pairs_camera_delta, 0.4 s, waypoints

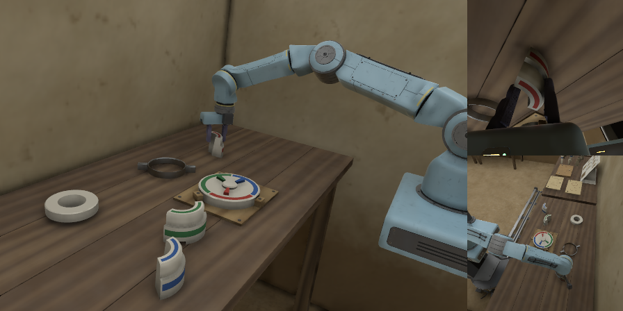R -40 -61 1297, -11 93 36, 91 -5 41, 42. Base. Camera 1238, 10 -93 -37

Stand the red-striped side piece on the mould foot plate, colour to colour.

position x=+0 y=+0 z=+0 grip=-42
